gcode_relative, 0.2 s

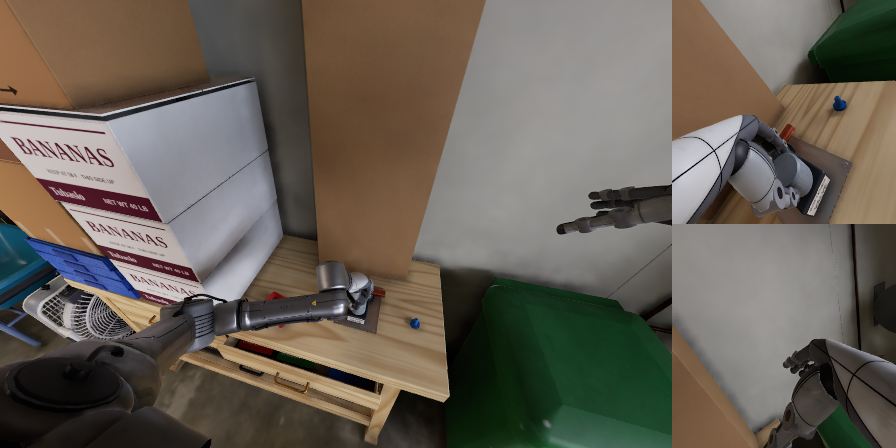R 571 -252 564, 53 60 -60, 77 -64 4, 104, tips 9 -10 133, 25 112 135, 7 113 135, -11 113 131. L 600 110 86, -2 -1 -100, -90 43 1, 42, tips 14 -21 134, 26 -80 136, 7 -79 135, -11 -46 60. Camera 138 29 788, 74 26 -62, 33 -94 0

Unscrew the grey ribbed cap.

T1 G91 G1 X-0.1 Y-0.6 Z-0.1
T2 G91 G1 X0.5 Y-0.2 Z0.5 A0.2 B0.0 C22.9 S27.7
